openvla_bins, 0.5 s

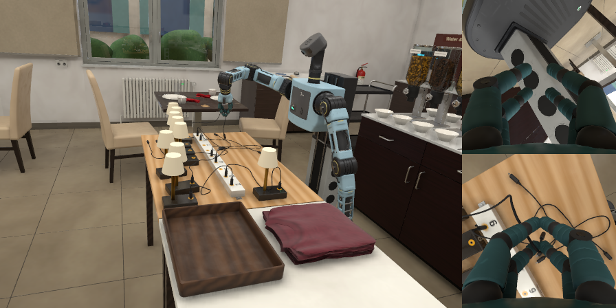R -34 -246 1957, -2 76 65, 99 11 -11, 0, tips 18 -4 132, 19 7 133, -19 7 133, -19 -5 133. L 514 411 1808, -16 31 94, -75 -66 9, 17, tips 19 17 131, 19 -17 131, -19 -16 131, -19 17 131. Base. Camera 1465, 7 -93 -36

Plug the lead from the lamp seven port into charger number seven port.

126 132 117 128 128 128 1 128 128 128 128 128 128 128 128 128 128 128 128 128 128 128 128 128 128 40 128 128 128 128 128 128 128 128 128 128 128 128 128 128 128
